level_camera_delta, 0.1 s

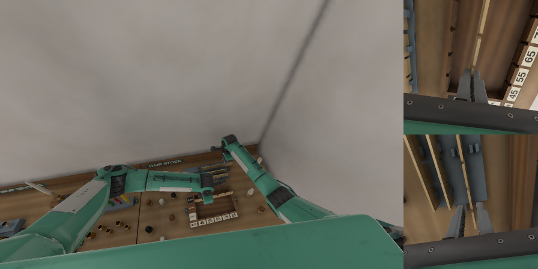R 156 807 500, 0 100 0, -20 0 98, 20. L 27 807 260, 3 100 1, 20 0 -98, 3. Base. Head -6 47. Camera 881, 0 73 68, 100 0 0

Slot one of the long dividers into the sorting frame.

R497511499 L499504499500500499497 B500500500
